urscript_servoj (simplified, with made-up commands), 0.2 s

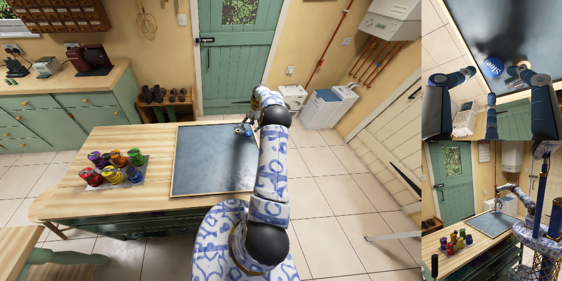R joints 17 60 7 52 -7 68 -50, 665 -156 80, 1 -1 -100, 78 63 0, 64, tips 0 -40 147, 35 20 147, -35 20 147. Torso joints 583. Base. Head -4 50. Camera 17 145 743, 64 -5 -77, -8 -100 0
servoj([0.3019, 1.0501, 0.1216, 0.9105, -0.1220, 1.1794, -0.8737])
rq_move(140)
set_thumb([0.000, -0.040, 0.147])
set_index([0.035, 0.020, 0.147])
set_middle([-0.035, 0.020, 0.147])
set_torso([0.583])
set_base([0.000, 0.000, 0.0000])
set_head([-0.0766, 0.8710])

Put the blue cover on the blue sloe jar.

servoj([0.2979, 1.0629, 0.1203, 0.9230, -0.1232, 1.1544, -0.8684])
set_base([0.000, 0.000, 0.0001])
